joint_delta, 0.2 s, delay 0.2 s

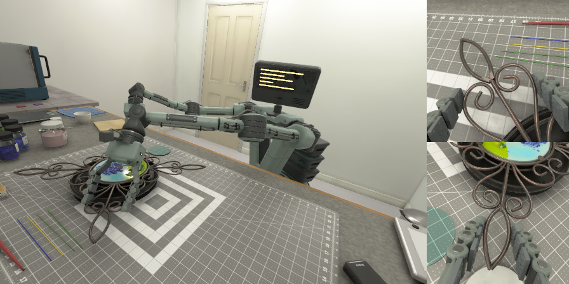R joints 85 20 -52 47 -82 86 -52, 753 -64 64, 14 69 -71, 98 -21 -1, 35. L joints 105 13 -114 38 -110 82 81, 831 317 55, 38 60 -71, 84 -55 -1, 90. Torso joints 279. Camera 777 756 403, -41 -83 -39, -91 40 11

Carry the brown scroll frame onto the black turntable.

R483507498516499486506465 L494508497518493491517490
